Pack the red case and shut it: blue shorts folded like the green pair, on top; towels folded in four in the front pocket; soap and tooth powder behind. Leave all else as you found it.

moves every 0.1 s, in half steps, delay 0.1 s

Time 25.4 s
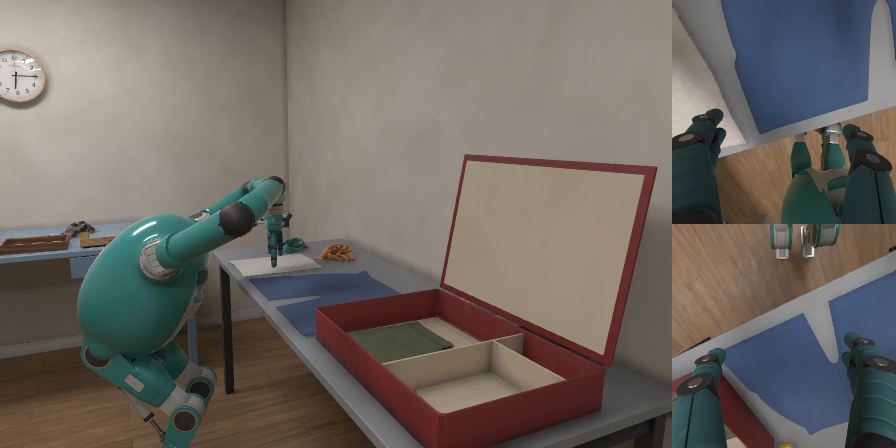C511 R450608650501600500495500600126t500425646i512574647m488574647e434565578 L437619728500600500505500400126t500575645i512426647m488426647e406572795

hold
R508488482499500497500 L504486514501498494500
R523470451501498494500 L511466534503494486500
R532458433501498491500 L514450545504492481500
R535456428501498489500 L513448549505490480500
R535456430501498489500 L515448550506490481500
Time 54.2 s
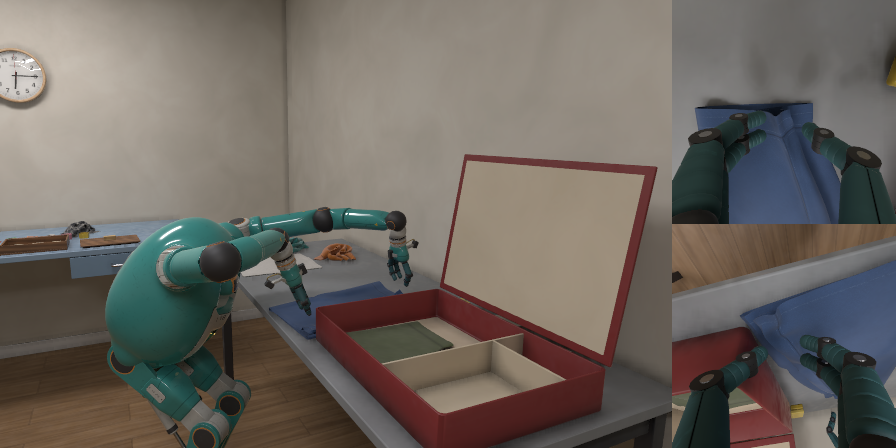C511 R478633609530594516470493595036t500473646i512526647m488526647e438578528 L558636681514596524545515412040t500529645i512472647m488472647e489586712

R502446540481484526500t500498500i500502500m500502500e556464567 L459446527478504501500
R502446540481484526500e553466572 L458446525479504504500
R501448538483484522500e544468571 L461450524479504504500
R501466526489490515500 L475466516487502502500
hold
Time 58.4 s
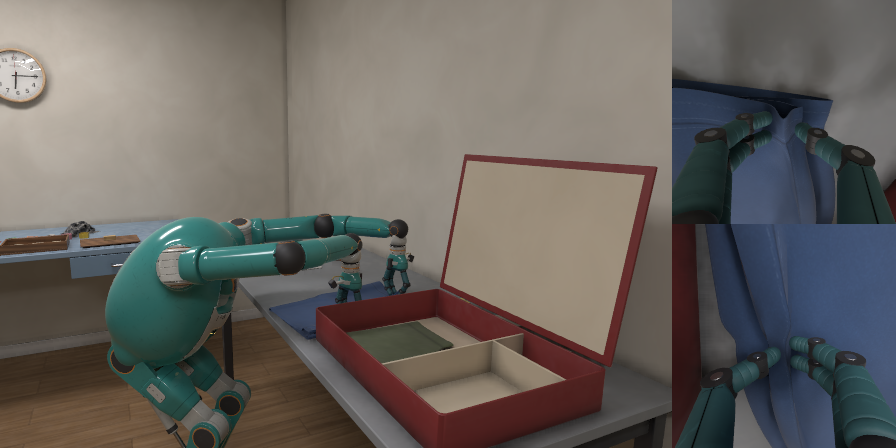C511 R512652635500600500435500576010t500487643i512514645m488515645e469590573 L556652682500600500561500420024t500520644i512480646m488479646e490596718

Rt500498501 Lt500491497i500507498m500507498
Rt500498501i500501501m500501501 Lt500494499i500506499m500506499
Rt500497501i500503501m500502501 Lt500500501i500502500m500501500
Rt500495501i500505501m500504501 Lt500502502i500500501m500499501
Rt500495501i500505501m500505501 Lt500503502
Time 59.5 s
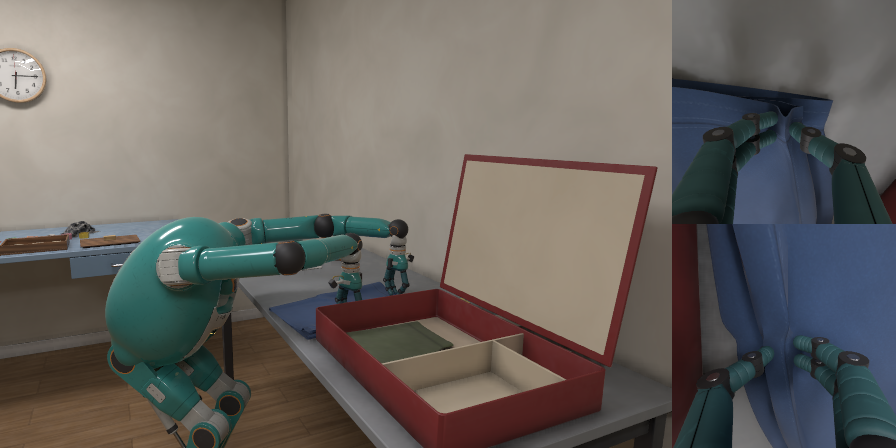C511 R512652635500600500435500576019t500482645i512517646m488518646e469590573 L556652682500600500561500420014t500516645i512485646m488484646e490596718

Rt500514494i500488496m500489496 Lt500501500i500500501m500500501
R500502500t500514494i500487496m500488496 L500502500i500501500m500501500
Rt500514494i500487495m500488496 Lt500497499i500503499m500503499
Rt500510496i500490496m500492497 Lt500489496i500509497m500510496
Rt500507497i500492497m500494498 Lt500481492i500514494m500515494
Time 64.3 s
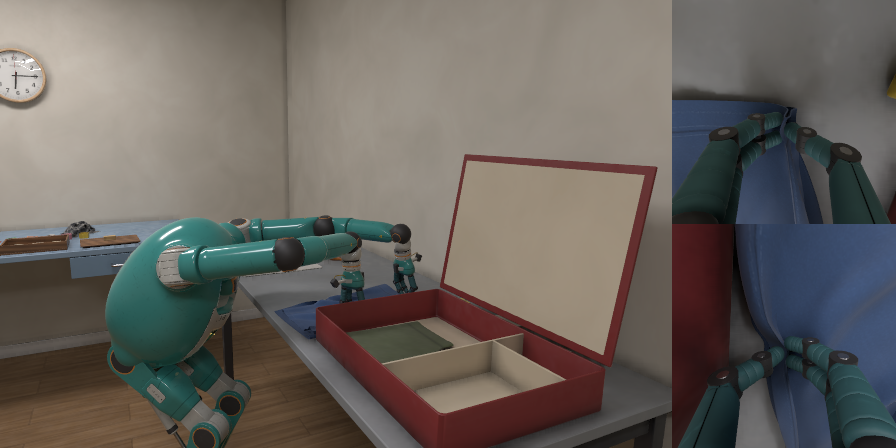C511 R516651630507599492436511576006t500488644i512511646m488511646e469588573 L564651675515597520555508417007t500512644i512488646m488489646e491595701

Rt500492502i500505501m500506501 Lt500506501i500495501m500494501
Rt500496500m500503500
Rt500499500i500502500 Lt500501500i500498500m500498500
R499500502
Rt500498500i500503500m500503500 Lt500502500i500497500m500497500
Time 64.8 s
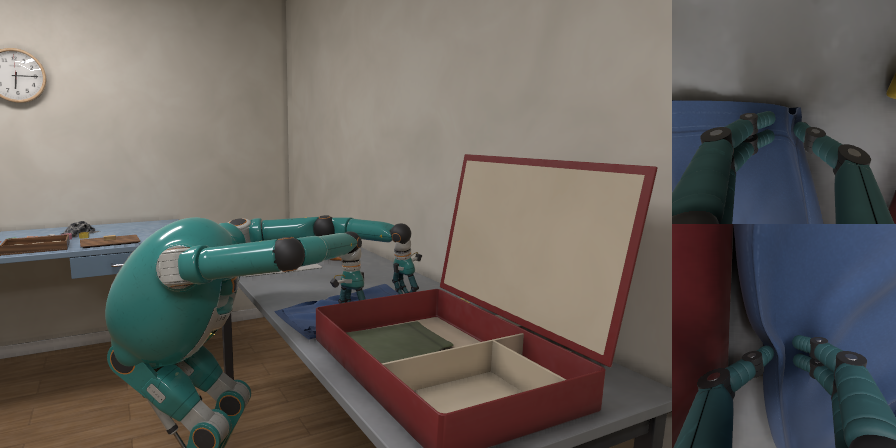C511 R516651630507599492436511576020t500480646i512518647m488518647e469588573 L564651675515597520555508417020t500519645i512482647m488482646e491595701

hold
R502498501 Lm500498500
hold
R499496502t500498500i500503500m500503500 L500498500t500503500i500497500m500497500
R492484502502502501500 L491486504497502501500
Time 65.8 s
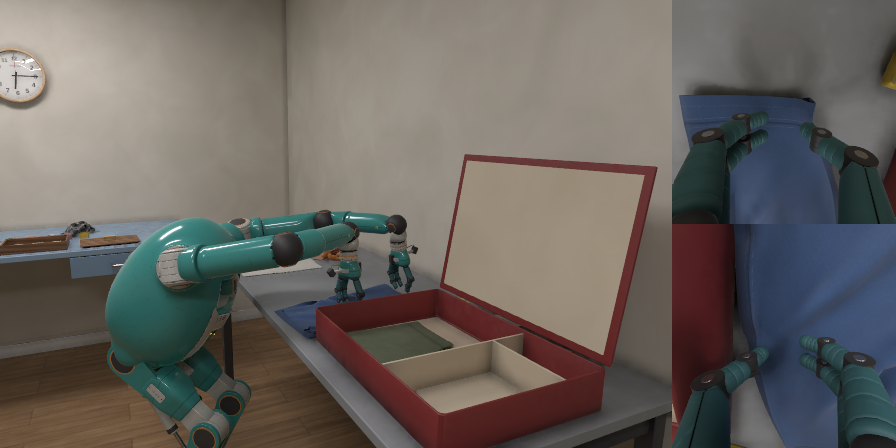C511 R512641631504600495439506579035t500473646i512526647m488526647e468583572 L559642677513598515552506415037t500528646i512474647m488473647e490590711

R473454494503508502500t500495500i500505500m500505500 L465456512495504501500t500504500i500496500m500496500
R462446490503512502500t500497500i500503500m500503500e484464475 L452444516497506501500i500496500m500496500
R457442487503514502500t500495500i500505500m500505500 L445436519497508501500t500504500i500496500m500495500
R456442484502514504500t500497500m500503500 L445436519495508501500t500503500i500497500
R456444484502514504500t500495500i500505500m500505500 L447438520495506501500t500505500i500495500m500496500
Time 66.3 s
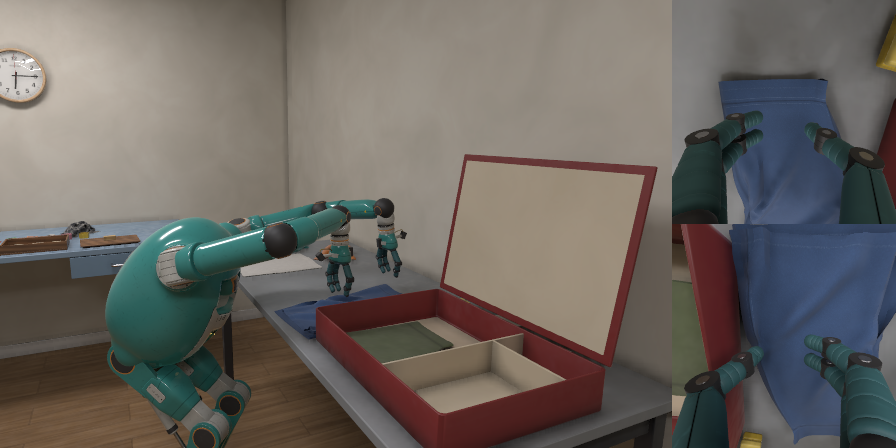C511 R502626628502600498448503585047t500467646i512532647m488532647e463575565 L547628682514599510547502412048t500533646i512468647m488468647e486583727

R458442485502514504500t500497500m500503500 L447438520496506502500m500497500
R458442485502514504500t500495500i500505500m500506500 L445438519496506502500t500505500i500495500m500495500
R460446486503512502500e478468478 L449440517496506502500
R474468492502508501500m500503500 L468464512
R492488498
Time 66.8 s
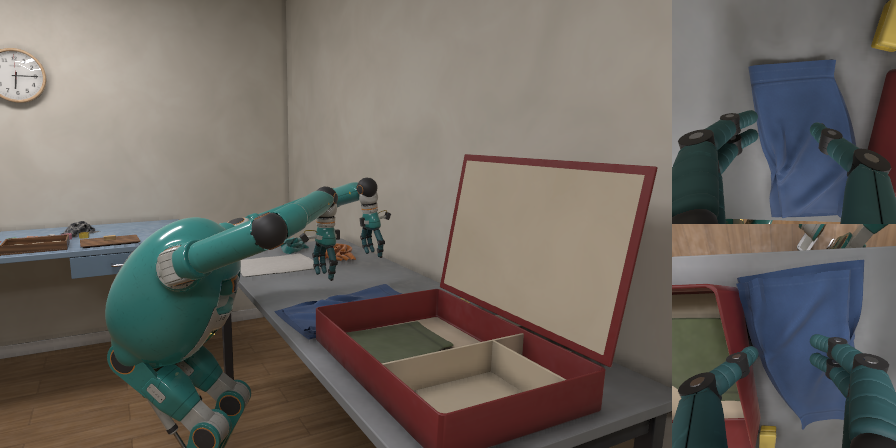C511 R492613625501600500457500590058t500462646i512537647m488538647e458568559 L534612686513599506543500409059t500538646i512463647m488463647e480577737

hold
hold
R506506501500512500500t500498500i500502500m500502500 L489506496497486501500
R514514503500524500500t500497500i500503500m500503500 L477512492497472501500e496498507
R519518504500528500500 L474516490497466501500e495498509
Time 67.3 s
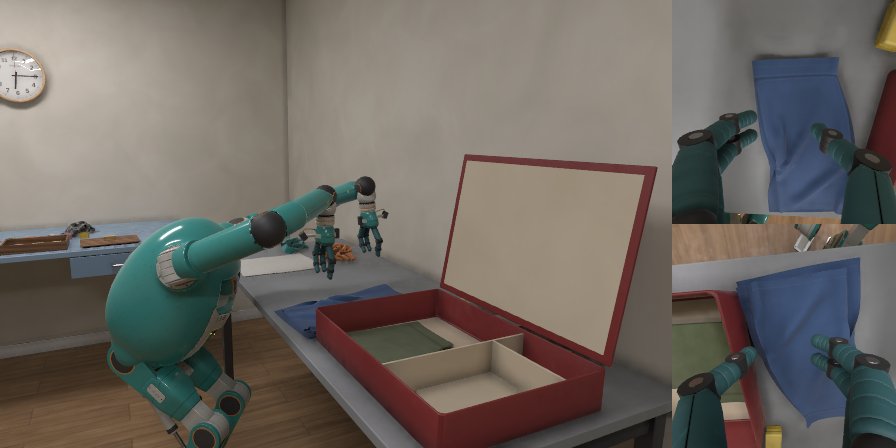C511 R493614625500600500466500594061t500460646i512539647m488539647e458568560 L532614686512599506551499414059t500539646i512462647m488462647e480577738

R520516502500528500500t500497500i500503500m500503500 L473516491497464501500e496498507
R517516503500530500500 L473516491496464502500
R517516503500530500500t500497500i500503500m500503500 L474514492496466502500m500501500
R519516504500528500500m500502500 L473514491496466502500
R519516504500528500500t500498500i500503500m500503500 L473516491497466501500
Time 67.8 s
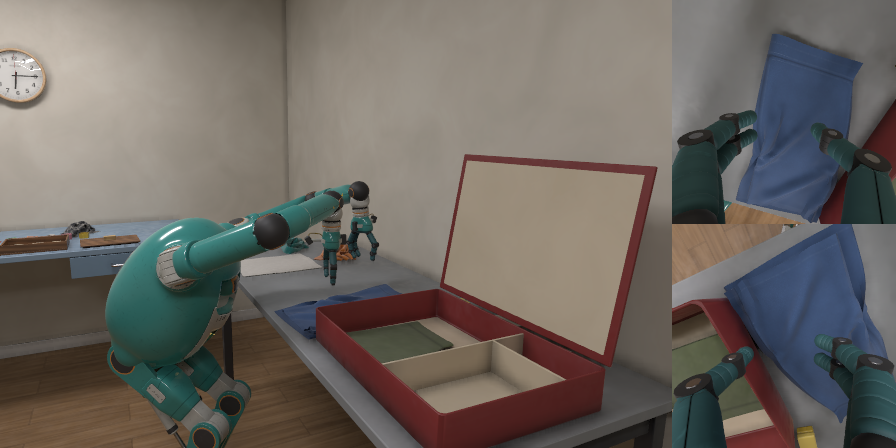C511 R498618626500600500492500600069t500456646i512542647m488542647e460570562 L524618683509599506576497436059t500539646i512462647m488463647e479577740

R517516503500530500500m500502500 L474516490497466501500
R517516503500528500500t500497500i500503500m500503500e505498512 L474516490496466502500t500499500i500501500
R517516503500528500500m500502500 L473516491496464502500
R519514504500528500500t500497500i500503500m500502500 L474516492497464501500
R517516503498530499500m500502500 L473516491496466502500
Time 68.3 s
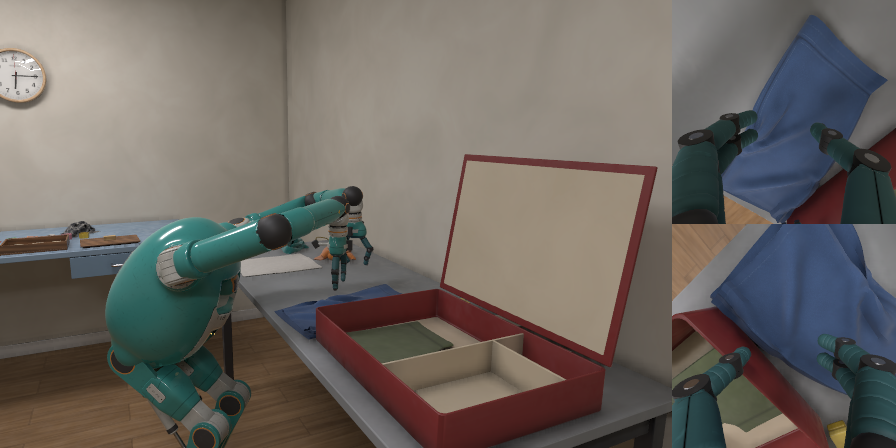C511 R503622627500600500519500598075t500453646i512546647m488545647e461571564 L517622681506600506593496464058t500538646i512463647m488463647e478578742

R517516503498530499500t500498500i500502500m500503500 L473514491496466502500t500499500i500501500m500501500
R517514503500528500500 L473514491497466501500
R520514502500528500500t500497500i500503500m500503500 L473516491497466501500
R519516504500528500500m500502500 L474516490496466502500
R517516503501528498500t500497500i500503500m500502500 L475516491496466502500
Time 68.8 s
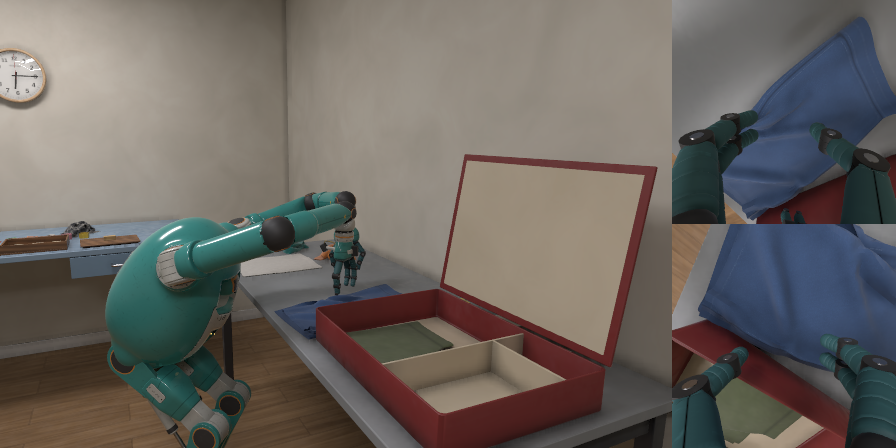C511 R508627628500600500545500589082t500450646i512549647m488549647e463573568 L509627678503600504600497495057t500537646i512464647m488463647e477579744

R517516503501528498500 L474514492496464502500
R517516503500530500500t500498500i500502500m500503500e504500514 L473514491497464501500
R519516504500530500500m500502500 L473516491497466501500
R519514504500528500500t500498500i500503500m500503500 L473516491496466502500t500499500i500501500m500501500e493494508
R517514503500528500500 L473516491496466502500e493494508
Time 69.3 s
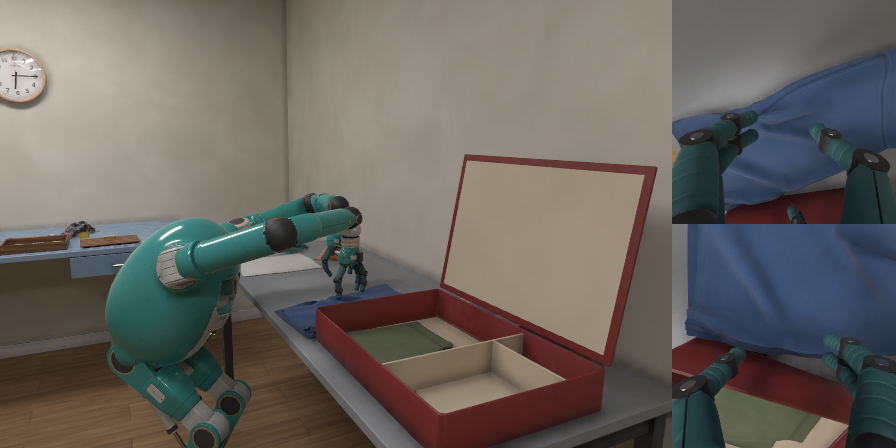C511 R513631629500600500568500574087t500447646i512551647m488552647e465574571 L502631676501600501596499528057t500537646i512464647m488464647e476579745

R517518503500528500500 L475516491497466501500
R519530499500522500500 L479528488497470501500
R522540499498516499500 L484540484498474499500
R523546497498514499500 L487546483500478500500
R520542498500512500500 L487544483500480500500
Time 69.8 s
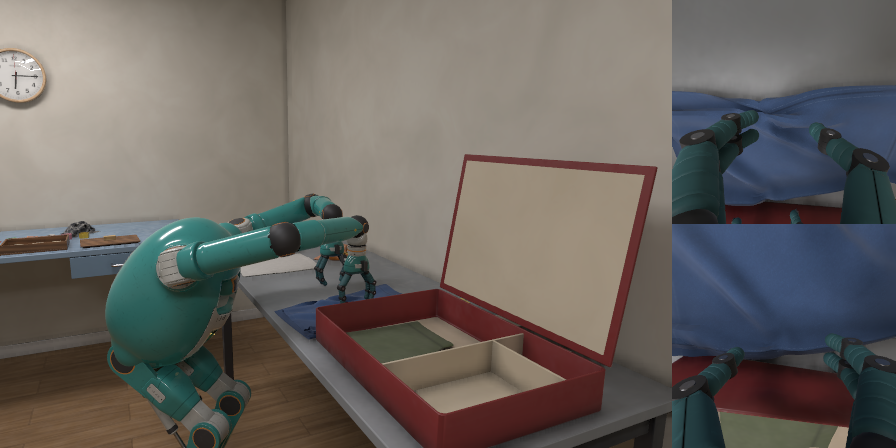C511 R518639628500600500581500559089t500446646i512553647m488553647e467579574 L496639673500600500585500553056t500537646i512464647m488464647e477581745

R512526495501508498500 L493526489500486500500
R503508499
R500500500 L499500502
hold
R500502500 L500504500
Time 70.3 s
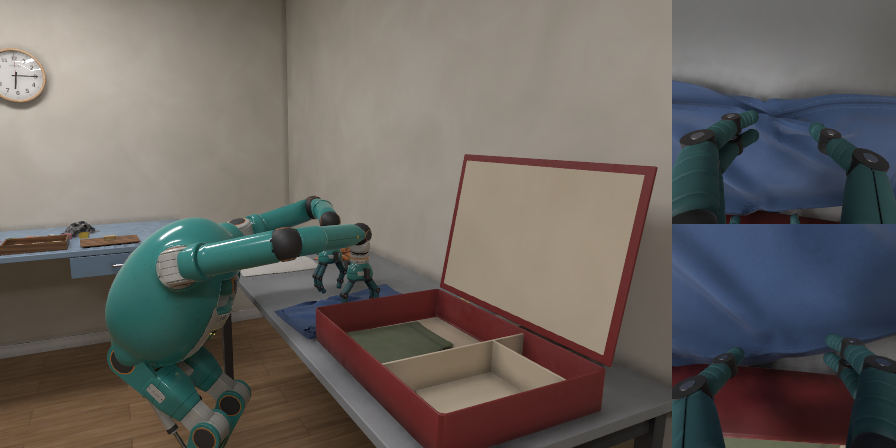C511 R520643628500600500583500556089t500446646i512553647m488553647e467581574 L495643671500600500582500558056t500537646i512464647m488464647e478582744

R498512503 L498512503500496500500
R496524507 L496524507500492500500
R495530509 L495528509500492500500
R496528507e504510505 L496528507500492500500
R498524503e502506504 L497524505500494500500
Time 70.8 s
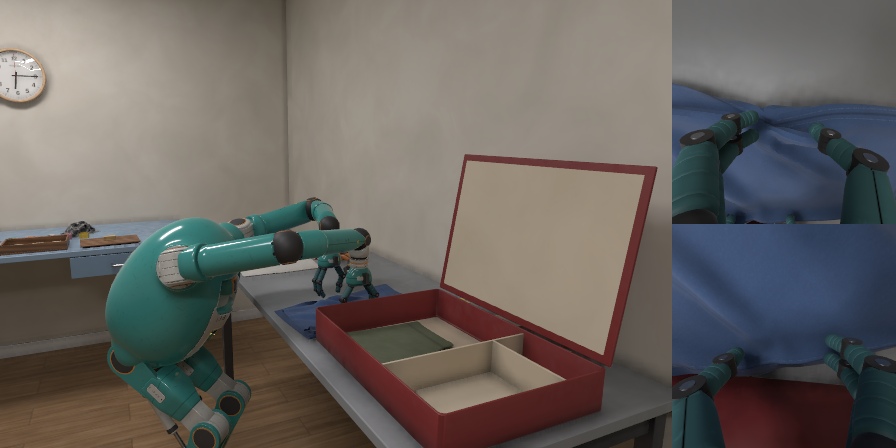C511 R519648630500600500583500556089t500446646i512553647m488553647e468583574 L494648673500600500578500562056t500537646i512464647m488464647e478584746

R499522502e502504504 L499520502
R500522500e503510502 L500518500
R500520500e501508498 L500518500
Re501506498 L500512500
R501510498499500502500
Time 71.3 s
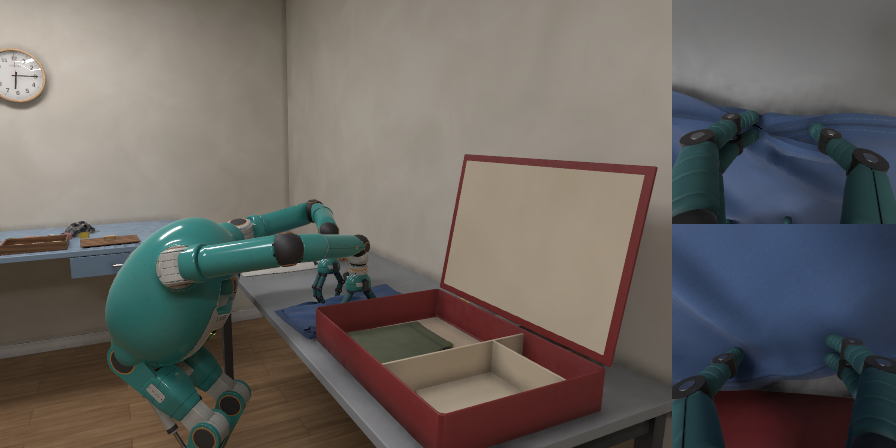C511 R519652630501600500583499556090t500446646i512553647m488553647e468585574 L494653673500600500578500563056t500537646i512464647m488464647e478586746

hold
Rt500500499
Ri500501499
L502504501
Ri500501500 L502508501
Rm500501499 Lt500492499i500506499m500506499
Lt500485497i500512498m500511498
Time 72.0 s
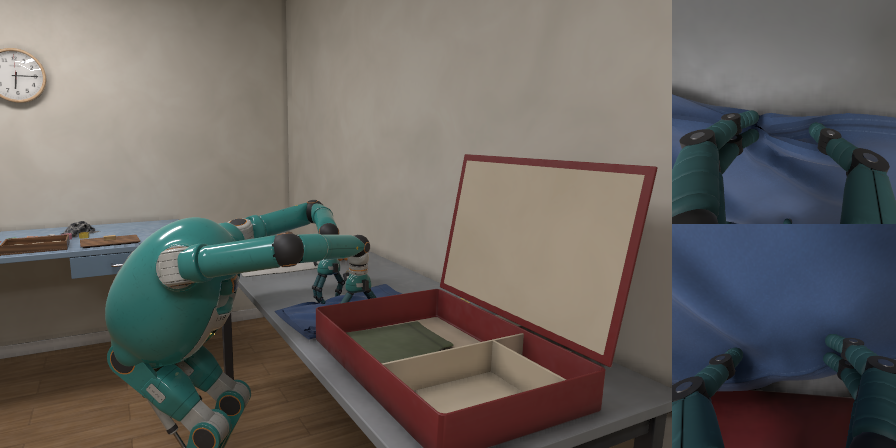C511 R519652630501600501583499556090t500445645i512553646m488553647e468585574 L494654673500600500578500563055t500536646i512465647m488464647e478587746

Rm500501500 Lt500481495i500515497m500515497
Rt500501501 Lt500487497m500512498
Lt500495500i500506500m500507500
hold
Ri500501501 Lt500504502i500499501m500500501
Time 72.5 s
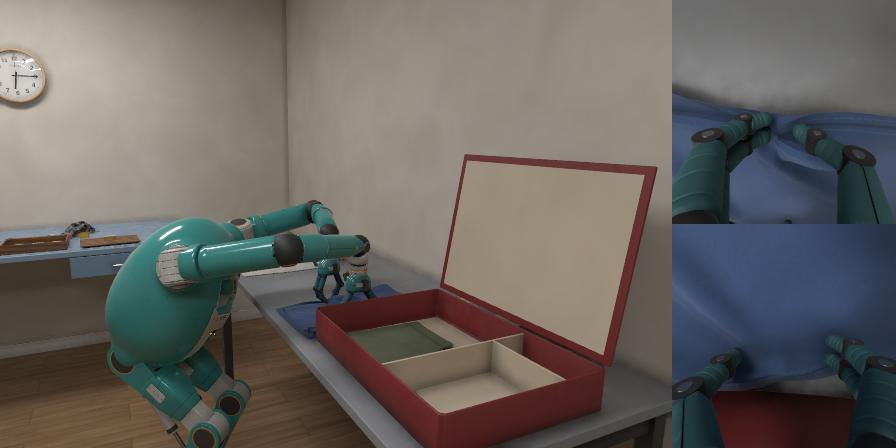C511 R519652630501600501583499556090t500446645i512553646m488553646e468585574 L494654673500600500578500563022t500518643i512480645m488478645e478587746

Lt500508502i500494501m500495501
Lt500511502i500491501m500493501
Li500492501m500493501
Rt500501500 Lm500494501
Lt500500501i500499501m500499501
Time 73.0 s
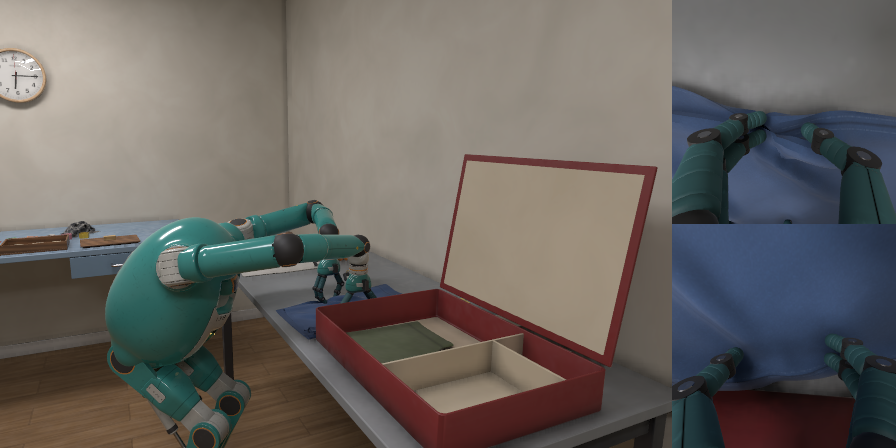C511 R519652630501600501583499556090t500446645i512553647m488553646e468585574 L494654673500600500578500563041t500529645i512472646m488471646e478587746

Lt500494499i500504499m500505499
Ri500502500 Lt500487497i500510498m500511498
Lt500484495i500512497m500513497
Rm500501501 Lt500489497
Lt500496500i500505500m500506499
Rt500502501 L502502501t500501501i500501501m500502500
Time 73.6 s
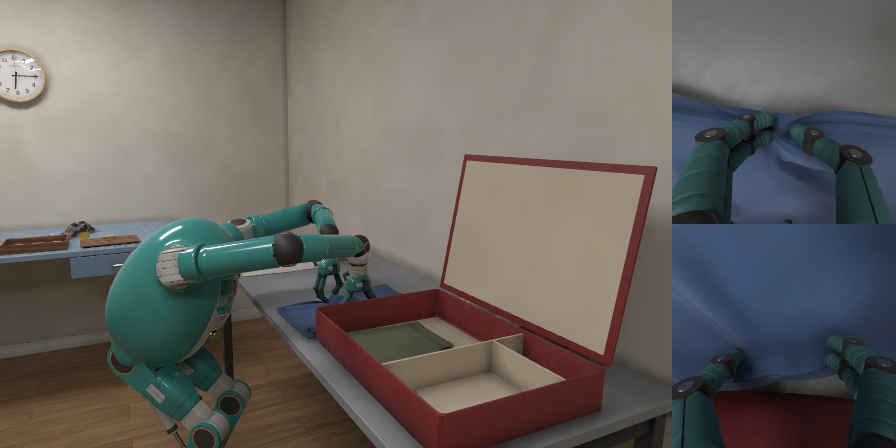C511 R519652630501600501583499556090t500446645i512553647m488553647e468585574 L494654673500600500578500563013t500513641i512484644m488482644e478587746

Lt500504502i500498502m500500501
Lt500507503i500495502m500497502
Rt500501500 Lt500509503i500494502m500495502
Li500495501m500495501
L501502498i500496501m500496501
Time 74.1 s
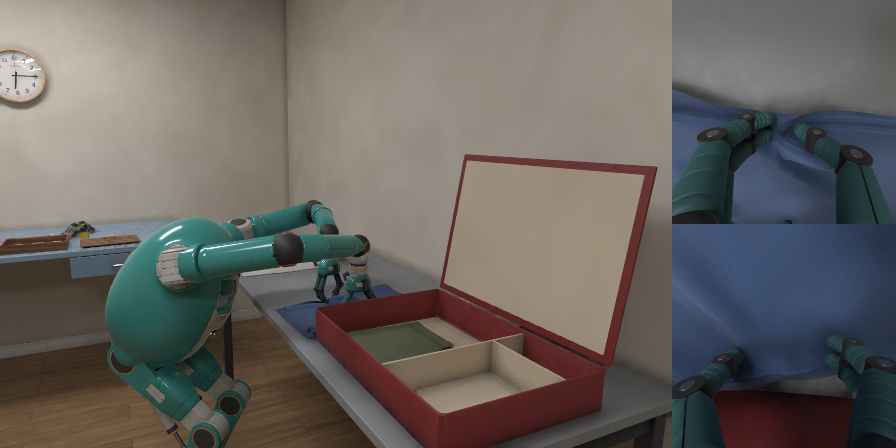C511 R519652630501600500583499556090t500446646i512553647m488553647e468585574 L494654673500600500578500563026t500522645i512480646m488479646e478587746

Rm500500499 Lt500499500i500499500m500499500
Lt500495498i500504499m500504499
Lt500490497i500507498m500508498
Lt500488496i500509498m500510498
Rt500501500 L502502501t500488496i500509497m500510497
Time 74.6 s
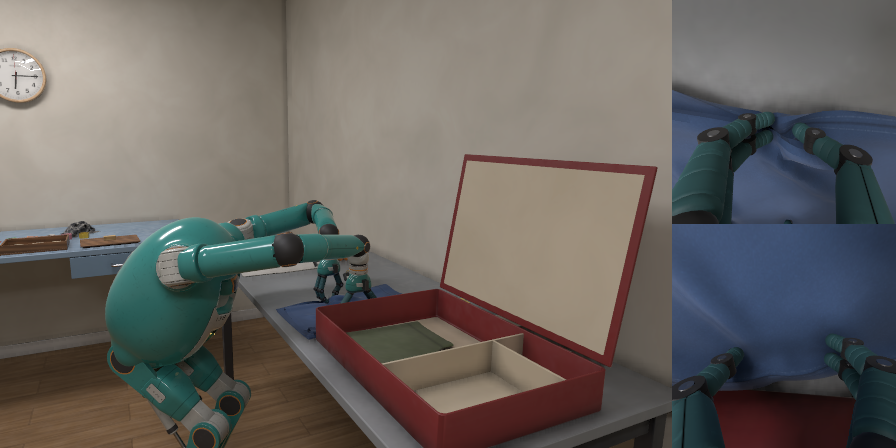C511 R519652630501600500583499556090t500446646i512553647m488553646e468585574 L494654673500600500578500563014t500514643i512485645m488483645e478587746

Rm500500501 Lt500488495i500510497m500512496
Lt500492497m500509497
Lt500495499i500504500
Lt500494498i500504499m500507498
Ri500501500 Lt500491497i500507498m500509497
Lt500488495i500510497m500512496
Lt500484492i500513495m500516494
Ri500501501 Lt500483491i500514494
Lt500482490i500515493m500517492
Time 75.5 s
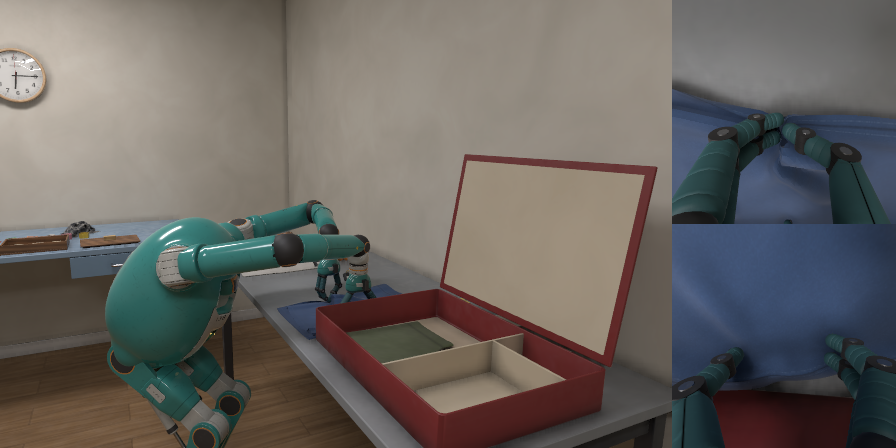C511 R519652630501600501583499556090t500446646i512553647m488553647e468585574 L494654673500600500578500563000t500507642i512492644m488490645e478587746

hold
Lm500517492
Ri500501500
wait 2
L498498503
L497490505500502500500
Rt500501500 L496484507
Ri500501500m500500499 L496482507500502500500t500482490
Rt500501499 L494490510500504500500
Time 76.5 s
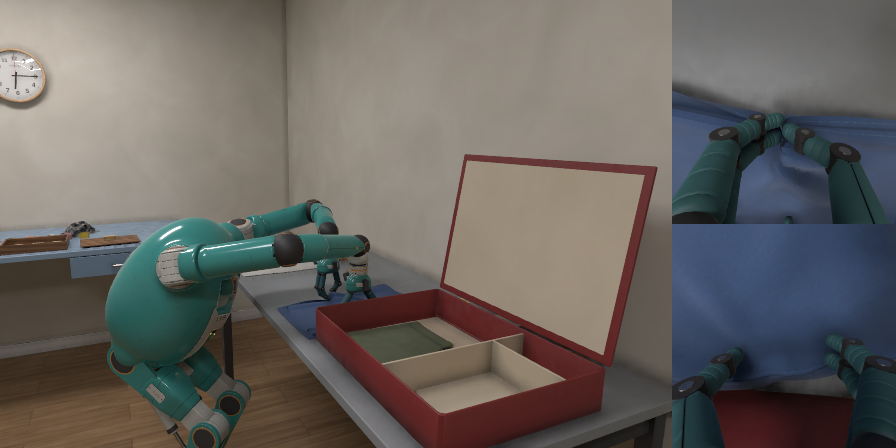C511 R519652630501600501583499556090t500446646i512553647m488553647e468585574 L493651674501600500578500562000t500507642i512492644m488491645e477585747

L492498514500506500500
Ri500501500 L492500514500506500500i500515493
L490500513502506501500
Rt500499501m500500501 L489500515501506503500m500517492
L491500516499506502500
